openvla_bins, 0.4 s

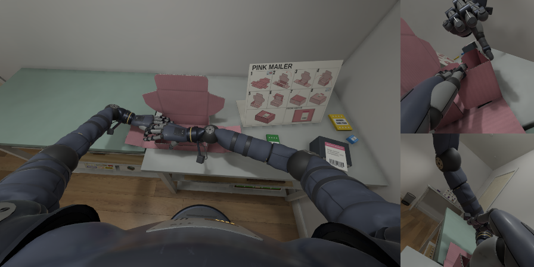R -171 40 626, -69 34 63, -72 -41 -56, 96, tips 15 -12 123, 21 104 125, 4 106 126, -13 107 122, -28 103 103. L -210 9 753, 47 61 64, -88 24 41, 28, tips 55 -104 75, 26 -141 100, 4 -153 102, -18 -145 97, -39 -123 85. Base. Head 4 58. Camera 1457, 0 -53 -85

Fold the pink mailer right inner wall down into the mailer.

126 120 133 127 126 129 255 128 128 128 128 128 128 128 128 128 128 128 128 128 128 128 127 128 113 85 123 127 96 126 126 127 127 130 130 128 128 128 128 128 128 128 127 127 128 128 128 128 128
